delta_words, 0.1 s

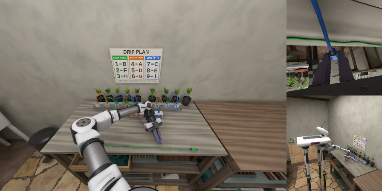R 99 579 350, 36 71 -61, 86 0 51, 15. Base. Head 0 34. Camera 1434, 0 57 83, 100 0 0

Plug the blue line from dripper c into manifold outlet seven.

R up 8 close 15 B500500500 E501500
